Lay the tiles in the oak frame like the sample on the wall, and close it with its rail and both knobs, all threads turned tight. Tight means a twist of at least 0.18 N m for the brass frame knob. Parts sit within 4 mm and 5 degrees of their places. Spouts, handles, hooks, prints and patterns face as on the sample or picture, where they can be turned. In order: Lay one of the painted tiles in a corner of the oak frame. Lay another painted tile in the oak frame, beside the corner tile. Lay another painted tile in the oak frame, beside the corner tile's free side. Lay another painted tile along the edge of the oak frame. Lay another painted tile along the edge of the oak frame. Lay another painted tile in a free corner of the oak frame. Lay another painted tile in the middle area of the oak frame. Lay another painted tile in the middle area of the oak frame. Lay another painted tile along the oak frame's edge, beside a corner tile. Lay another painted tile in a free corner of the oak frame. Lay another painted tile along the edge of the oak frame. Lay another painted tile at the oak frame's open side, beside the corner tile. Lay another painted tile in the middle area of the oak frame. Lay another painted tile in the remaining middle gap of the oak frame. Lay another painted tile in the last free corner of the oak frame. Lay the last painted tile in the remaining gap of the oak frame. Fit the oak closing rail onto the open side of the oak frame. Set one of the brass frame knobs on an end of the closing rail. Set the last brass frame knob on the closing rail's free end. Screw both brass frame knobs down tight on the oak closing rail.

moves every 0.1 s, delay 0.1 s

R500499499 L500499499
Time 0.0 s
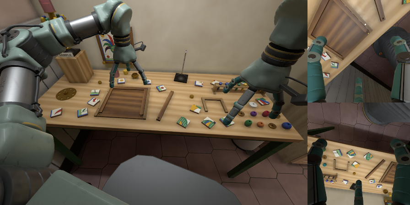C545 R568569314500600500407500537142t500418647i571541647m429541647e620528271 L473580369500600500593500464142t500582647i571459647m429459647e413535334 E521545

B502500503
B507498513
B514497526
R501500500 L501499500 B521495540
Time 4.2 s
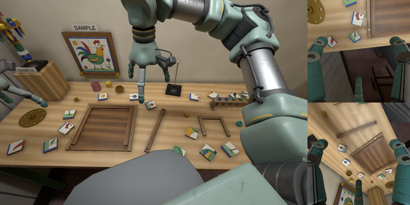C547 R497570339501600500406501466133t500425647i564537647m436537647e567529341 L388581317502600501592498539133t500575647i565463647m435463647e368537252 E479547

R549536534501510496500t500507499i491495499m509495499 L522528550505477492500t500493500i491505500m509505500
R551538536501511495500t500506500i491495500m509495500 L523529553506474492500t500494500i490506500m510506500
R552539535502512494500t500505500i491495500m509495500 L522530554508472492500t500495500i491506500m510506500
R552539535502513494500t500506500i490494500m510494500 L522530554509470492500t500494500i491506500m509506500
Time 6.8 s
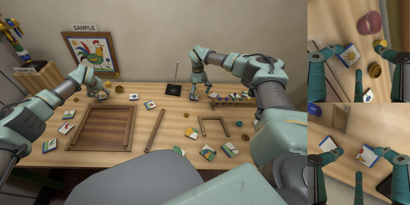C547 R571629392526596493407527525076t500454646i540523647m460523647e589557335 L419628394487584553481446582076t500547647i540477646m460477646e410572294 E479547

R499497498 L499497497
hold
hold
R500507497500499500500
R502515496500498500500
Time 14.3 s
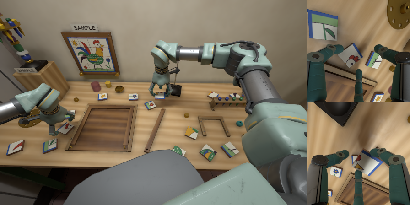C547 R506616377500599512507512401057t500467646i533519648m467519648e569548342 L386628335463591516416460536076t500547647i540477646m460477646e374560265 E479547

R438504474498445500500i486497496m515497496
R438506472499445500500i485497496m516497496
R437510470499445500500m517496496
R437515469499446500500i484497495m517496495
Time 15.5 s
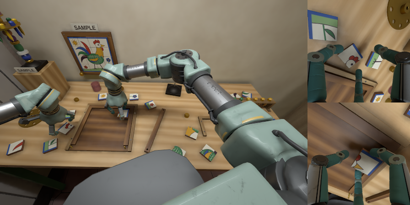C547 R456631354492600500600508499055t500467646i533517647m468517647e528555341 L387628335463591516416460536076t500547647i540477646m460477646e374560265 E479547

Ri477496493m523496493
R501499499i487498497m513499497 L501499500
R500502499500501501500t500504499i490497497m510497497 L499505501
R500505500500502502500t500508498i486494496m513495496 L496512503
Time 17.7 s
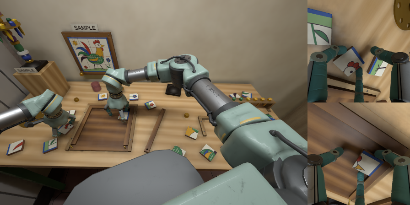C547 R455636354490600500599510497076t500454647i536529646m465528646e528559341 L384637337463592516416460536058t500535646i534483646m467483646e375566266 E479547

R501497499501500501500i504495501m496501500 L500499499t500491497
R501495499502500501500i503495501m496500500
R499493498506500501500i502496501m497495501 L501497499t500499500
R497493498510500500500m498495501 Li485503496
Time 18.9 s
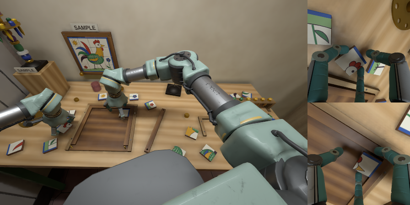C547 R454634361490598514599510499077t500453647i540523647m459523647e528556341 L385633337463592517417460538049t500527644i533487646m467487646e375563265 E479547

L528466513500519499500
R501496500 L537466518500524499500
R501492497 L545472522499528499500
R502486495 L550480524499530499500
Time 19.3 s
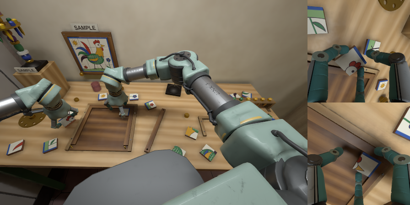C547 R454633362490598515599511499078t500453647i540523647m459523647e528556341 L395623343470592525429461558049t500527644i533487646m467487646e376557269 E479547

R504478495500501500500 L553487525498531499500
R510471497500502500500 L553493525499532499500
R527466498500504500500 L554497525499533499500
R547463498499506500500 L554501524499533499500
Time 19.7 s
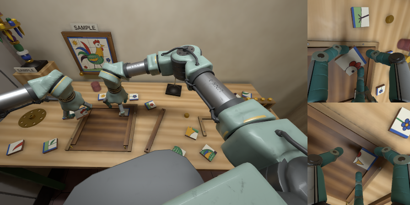C547 R457625361490598515599511497077t500453647i540523647m460523647e531550342 L414620352482593533455463581049t500527644i533487646m467487646e383556276 E479547

R564464498498507501500 L554506524498531499500
R572467500498508501500 L553510523498529499500
R576473503497508501500 L547516521499526499500
R577479507498509501500 L540519517499522500500
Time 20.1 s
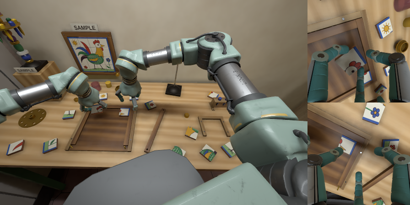C547 R479613361490598514599512488077t500453647i540523647m460523647e554541344 L431623360495594534486465593049t500527644i533487646m467487646e391559284 E479547

R578485510497510501500 L529518512500517500500
R577489513498510501500 L521514508500511500500
R578491515497510500500 L511507504500506500500
R577493517498510500500
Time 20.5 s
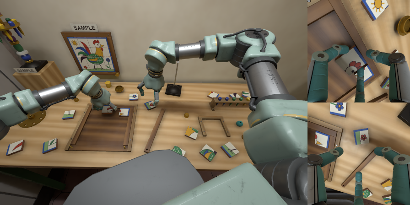C547 R506609365490599513596513476077t500453647i540523647m460523647e579540339 L440629364501594534501466594049t500527644i533487646m467487646e397563288 E479547

R578496519498511501500
R577498520498511501500
R577500520498511501500
R576501521498510501500
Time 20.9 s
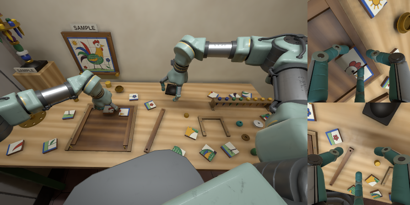C547 R532609372490599511592514464077t500453647i540523647m460523647e599541330 L440629364501594534502466594049t500527644i533487646m467487646e397563288 E479547

R576503522498510501500
R575505524498510501500
R574509525498510501500
R573514527499510501500
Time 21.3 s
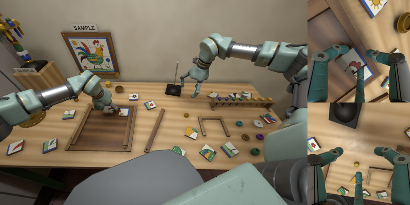C547 R558611380489599510587514453077t500453647i540523647m460523647e611545321 L440629364501594534502466594049t500527644i533487646m467487646e397563288 E479547

R570520529499510502500
R567526531499509501500
R562531533499508501500
R556534532500507501500
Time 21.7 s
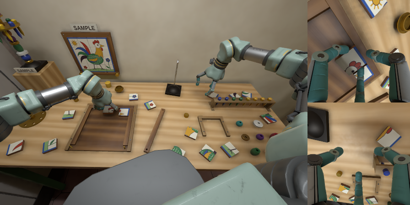C547 R582619391488599509581515443077t500453647i540523647m460523647e612549320 L440629364501594534502466594049t500527644i533487646m467487646e397563288 E479547

R543531526500506501500
R531525518501505500500
R516514509
hold
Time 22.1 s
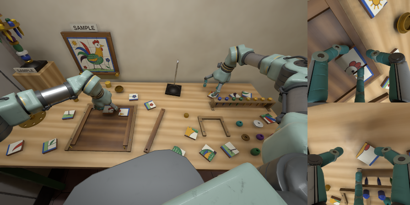C547 R595629398487599509577516438077t500453647i540523647m460523647e608555324 L440629364501594534502466594049t500527644i533487646m467487646e396563288 E479547

L500498498
hold
hold
R498505499 L501503498501501500500
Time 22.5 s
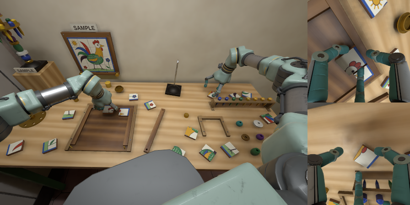C547 R595630399488599510577516438077t500453647i540523647m460523647e608555324 L440629364501594534502466594049t500527644i533487646m467487646e397563288 E479547

R497512499500500500500 L501507498501502499500
R496517499 L501511497
R496516499 L499511498
R497513499e491506506 L499510499
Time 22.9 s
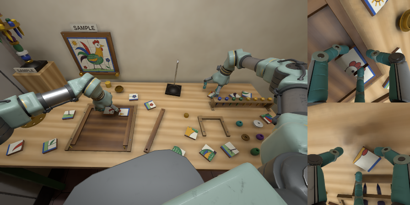C547 R594635399488599510577516438077t500453647i540523647m460523647e606557325 L440632364502594535503465594049t500527644i533487646m467487646e396565288 E479547

R498509499 L499508500
L500505500
L500502500
hold
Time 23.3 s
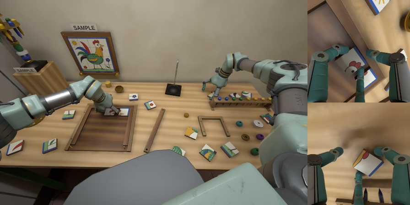C547 R594637399488599510577516438077t500453647i540523647m460523647e605558326 L440635364502594535503465594049t500527644i533487646m467487646e397567288 E479547

hold
hold
R499500498t500504500i496498500m504498500 L500498499i486504496m514504496
R499501498t500512500i490494500m510494500 L500496499t500505501i491501498m509501498
Rt500512500 L500494499t500513502i501496500m499496500
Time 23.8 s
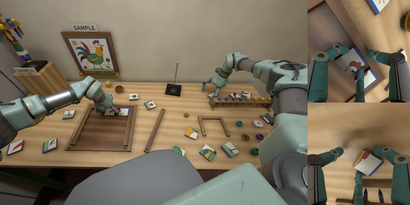C547 R594637399488599510577515438071t500457647i538522647m461522647e605558326 L440635364502594535503465594049t500527644i533487645m467488645e397567288 E479547

Rt500507500i490494500m510494500 L499492498500500498500t500518503i508492501m492492501
Rt500503499i495497499m505497499 L498492497500500494500t500515502i508491501m492491501
R499499499t500505498i490495497m510495497 L497492497500500489500i507491501m493491501
R499492499t500510497i485492495m515492495 L498495496499500487500i503495500m498495500
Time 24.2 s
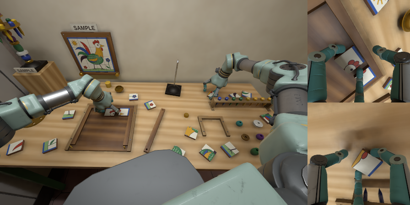C547 R594637400488599509577515438057t500466646i533518646m466518646e605558326 L440633364507593535501465594075t500545646i540478647m460479647e395567286 E479547

R496482498500499500500i485493495m516493495 L501495496500500488500i500498500m500498500
R486471493500498500500 L508497497
R474466487500496500500 L514497499
R460465481500495500500 L518498501500500499500
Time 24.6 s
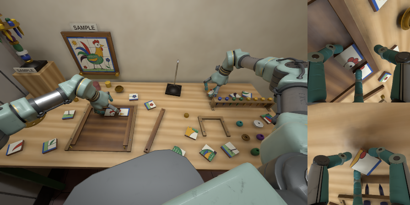C547 R590631398488599509578515440049t500474644i533513645m467514645e607554324 L442632363517592535498465594077t500546646i541476647m459476647e393569284 E479547

R452468478500494499500 L517498501
R445472476500493499500 L512499501
R442476475499493499500 L507499500
R441481474499493500500 L503498499
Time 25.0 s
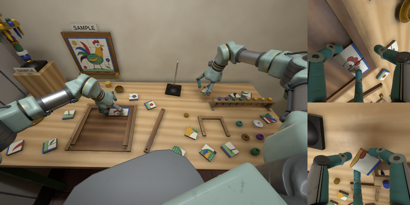C547 R573621391488599508583514446048t500474644i533513645m467514645e609549323 L447632364517592534497466594077t500546646i541476647m459476647e396570286 E479547

R440485474499492500500 L501496499
R440488473499492500500 L498491499
R440490473500491499500e480493515 L495486498
R440492473499492499500e477492516 L489480495
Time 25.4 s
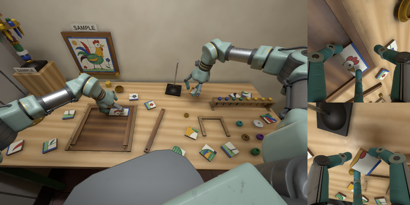C547 R553617382488599506588514454048t500474644i533513645m467514645e605546325 L447630364517592534497466594077t500546646i541476647m459476647e396568286 E479547

R440494473500491499500e473493518 L482476490500498501500
R439496473499491500500e468495520 L466473482501496501500
R439497473499491500500 L450471474501493502500
R439497473499492500500 L436473468501492502500
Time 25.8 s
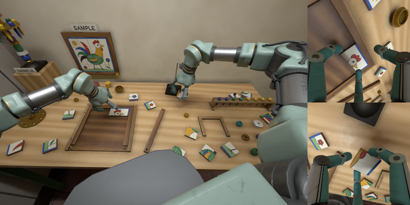C547 R532616373488599504592512463048t500474644i533513645m467514645e596544331 L437622359514592536494465593077t500546646i540476647m459477647e387563281 E479547

R439497473500492499500 L430477464501491503500
R440499473500491499500 L428484462500490503500
R440500474500491499500 L427489462501489504500
R441502474500491500500 L427493462500489504500
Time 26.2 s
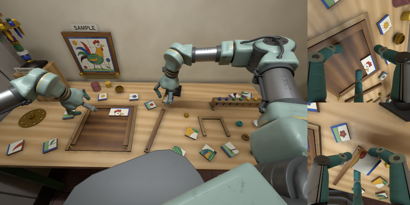C547 R512616365489599503596511473048t500474644i533513645m467514645e583543338 L413615348507592538485463592077t500546646i540476647m459477647e373558264 E479547

R441503473500491500500 L427496462500489504500
R441504473500491500500 L427498463500489504500
R441505473500492499500 L427500463500488504500
R441508474500492499500 L428503463500488504500
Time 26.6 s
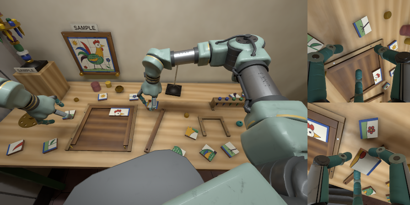C547 R491618356490599502598510483048t500474644i533513645m467514645e565544343 L388615335498592539474462589077t500546646i540476647m459477647e364557246 E479547

R442511474500493499500 L428505462500488504500
R444515475500493500500 L429510463500489504500e489500457
R446519475500493500500 L430514464500490504500
R449521477500493500500 L433521465500491504500
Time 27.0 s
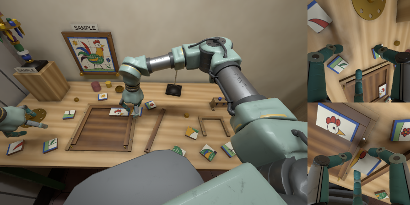C547 R472623348491600501599509491048t500474644i533513645m467514645e546548344 L363618323489592538464461585077t500546646i540476647m459477647e360557231 E479547

R453521479500494500500 L438526467500491503500
R462517483500496500500 L449526473500493503500
R473512487500497500500 L462521480500495502500
R485506493 L479511489
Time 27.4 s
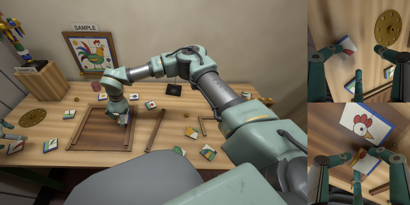C547 R458630342492600500600508497048t500474644i533513645m467514645e531553342 L344627314483591537458460581077t500546646i540476647m460477647e359560223 E479547

R495502497 L492504494
hold
hold
hold
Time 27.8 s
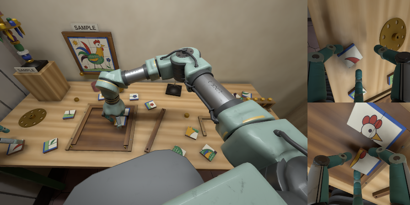C547 R456631341492600500600508498048t500474644i533513645m467514645e529553342 L341629312482591536458459581077t500546646i540476647m460477647e359560222 E479547

hold
hold
R502499499 L502498500
R503499500 L503498501
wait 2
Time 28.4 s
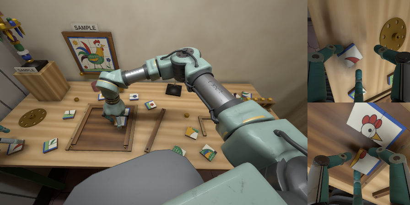C547 R456631341492600500600508498048t500474644i533513645m467514645e529554342 L342629313482591536458459581077t500546646i540476647m460477647e359560222 E479547

hold
hold
R501501499500501499500t500498501i488499498m512498498 L500504501
R501505499500502499500t500499500i486498497m514497497 L500510503
R501509499t500500499i485497497 L499516505
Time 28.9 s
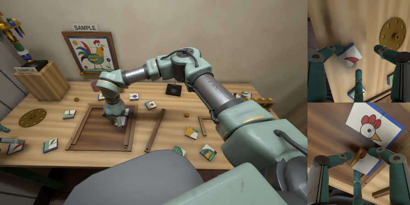C547 R456631341492600500600508497049t500473644i533513646m467514646e529554342 L341630313482591536458459581077t500546646i540476647m460477647e359561223 E479547

R501511499500501499500t500501499i485497496m515497496 L498516505500499501500
R501510499 L499513504
R502508499 L500509502
R502505499
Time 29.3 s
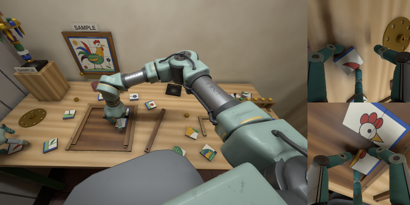C547 R456635341493600500600507496048t500474643i533513646m467513646e528556342 L341636315481591536457459581077t500546646i540476647m460477647e360563225 E479547

hold
hold
R501499500
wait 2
Rt500498501i488497497m512497497 L501501500t500492500i493504500m508504500
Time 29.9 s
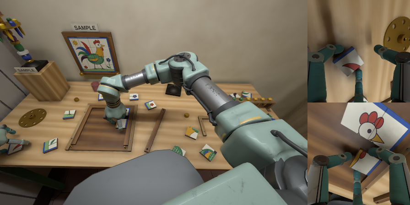C547 R456636341493600500600507496048t500474643i533513645m467513646e528557342 L341636315481591536457459581077t500546646i540477646m459477646e360564226 E479547

R501497499t500491502i496502499m504501499 L501502500t500488500i490506500m511506500
R501495499501500500500t500483503i505507501m495506501 Lt500488500i490506500
R501494499503500500500t500482503i508509501m492508501 L501502499t500498500i497501500m503501500
R499493498507500500500i508509501m492509501 L501500499t500497499i493503499m507503499
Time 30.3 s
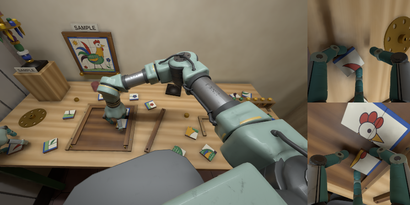C547 R456635341493600501600507496065t500460646i536518646m463518646e528556342 L341637315481591536457459581058t500535647i534482647m466482647e360564226 E479547

R497493498511500500500i505506500m495507500 L500498499t500494498i487506497m512506497
R495494499512500500500m499503500 L500491500500501500500t500490497i484507495m515507495
R496494502511500500500t500499500i500501500 L502482501500503500500m515506495
R498496508507500500500 L512470505500509500500
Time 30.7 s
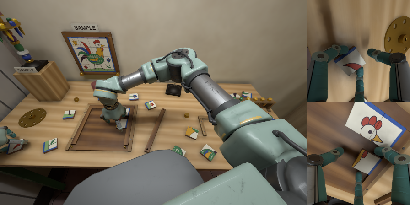C547 R455634342494599514600507497077t500454647i541524646m459524647e525553341 L341635315482591536458460581050t500527644i533486646m467486646e360563225 E479547

R501497514 L524462510500516500500i486503496m515503496
R502499517 L537460517499523500500
R503499517 L546461521499528500500
R502499512 L553468525499532500500e503488523
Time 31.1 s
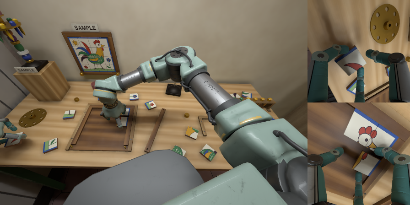C547 R455633347494598516600507497077t500454647i541523646m459523647e525553341 L351623320490592539478460589049t500526643i533487645m467487645e360559227 E479547

R501498508 L557474525499534500500e504489527
L559481526499536500500e506492533
R501497500 L561487526499537500500e508496537
R501492498m502500500 L561491526499538500500e510496539
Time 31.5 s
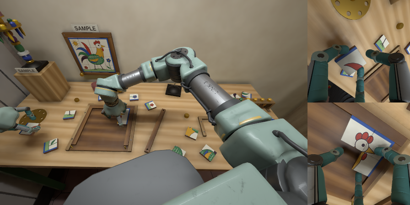C547 R455634349494598516600507497078t500454647i541523646m458523647e525553341 L370616329506592538516461591049t500526643i533487645m467487645e361556236 E479547

R502486497500501500500m503500500 L562493527499539500500e513496543
R503480502500505501500 L562496526499539500500e517498548
R505476512499511502500m501500500 L562497525499539500500e520499550
R509475531498524504500 L562499524499539501500e524501552
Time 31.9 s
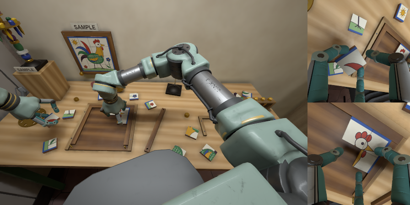C547 R455628349494598517599508492077t500454647i541523646m460524647e526549341 L392615338522593530555463575049t500526643i533487645m467487645e366555250 E479547

R514480548497536506500 L561503523499539501500
R517485559497546508500 L560505524499538501500
R519490562498550510500 L559508524500537501500
R520496560500551510500 L558514523500535501500
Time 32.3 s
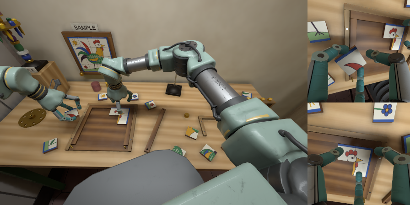C547 R459622367493598516584514447077t500454647i541523646m460524647e531549342 L412616345532593516583464544049t500526643i533487645m467487645e376554267 E479547

R521500558502551510500 L555519521500533501500
R522506556503550509500 L551523519500530501500
R521512553504548508500 L544525517501526501500
R518516544504540506500 L535522513501520501500
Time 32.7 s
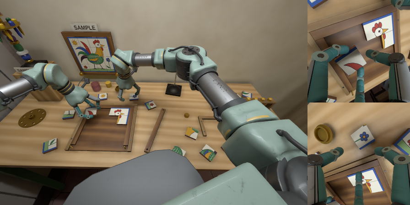C547 R466624387494597522538523410077t500454647i541523646m460524647e532554342 L430624352535594504593465511049t500526643i533487645m467487645e389558283 E479547

R514516533504530504500 L525517509501514501500
R508511518503518503500 L515508504500508501500
R504504507
L502499499500501500500
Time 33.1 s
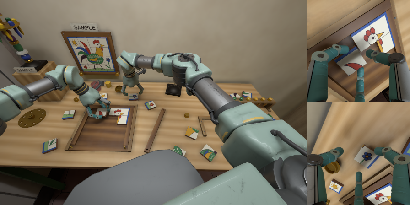C547 R470629396497596527510527404077t500454647i541523646m460524647e530558341 L436629355534594499594466498049t500526643i533487645m467487645e397560288 E479547

hold
hold
hold
hold
R500499498 L500499498
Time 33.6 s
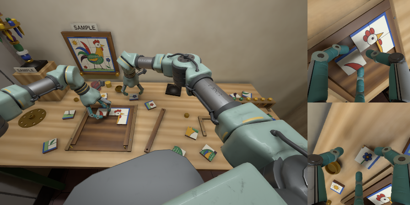C547 R470629396497596527510527404077t500454647i541523646m460524647e530559341 L436629355534594499594466498049t500526643i533487645m467487645e397560288 E479547

hold
L499499497
hold
L500498498
hold
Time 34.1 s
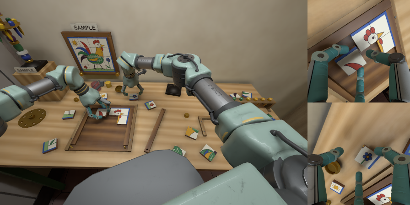C547 R470629396497596527510527404077t500454647i541523646m460524647e530559341 L436629354534594499594466498049t500526643i533487645m467487645e396561288 E479547

hold
R500504500 L503502499500499501500
R500511501 L503507498
R500517502 L503511498
R501517502501500500500 L502512498
R501513502 L502509499
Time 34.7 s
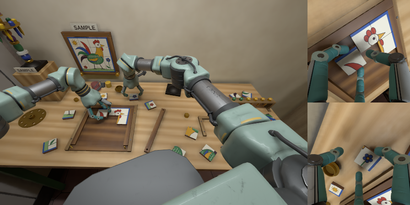C547 R470633397497596527510527404077t500454647i541523646m460524647e528562341 L437632354534594499594466499049t500526643i533487645m467487645e397562288 E479547

R501509500 L502507499
L502504499
L502503498
R501499499
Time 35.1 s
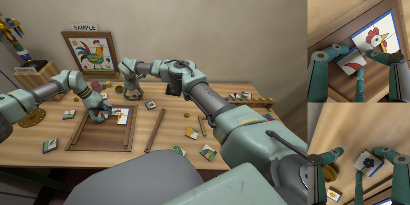C547 R470636398497596528510528404077t500454647i541523646m460524647e527564340 L437635354534594499594466499049t500526643i533487645m467487645e398564288 E479547

hold
hold
hold
R501500498t500509500i493496500m507495500 L501497499t500502500i488503497m512503497
Rt500512500i490494500m510493500 L501496499t500509502i496498500m504499500
